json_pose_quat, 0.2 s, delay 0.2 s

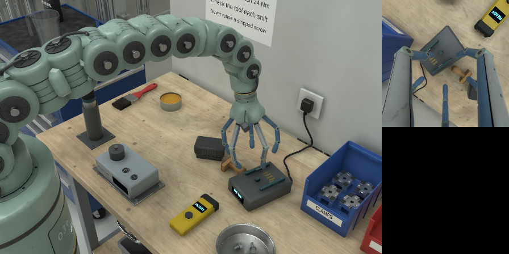R 609 292 110, 16 -7 -98, -46 88 -14, 101, tips 0 -56 192, 52 -17 192, 40 55 191, -27 37 191, -64 -21 191. Camera 447 -596 906, -1 79 -62, 100 2 0
{"arm": {"position": [0.609, 0.292, 0.110], "rotation": [0.069, -0.242, 0.966, -0.054], "gripper": 0.101, "thumb": [0.000, -0.056, 0.192], "index": [0.052, -0.017, 0.192], "middle": [0.040, 0.055, 0.191], "ring": [-0.027, 0.037, 0.191], "little": [-0.064, -0.021, 0.191]}}

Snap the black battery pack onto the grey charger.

{"arm": {"position": [0.599, 0.303, 0.110], "rotation": [0.068, -0.243, 0.966, -0.054], "gripper": 0.100, "thumb": [0.000, -0.056, 0.191], "index": [0.053, -0.018, 0.192]}}
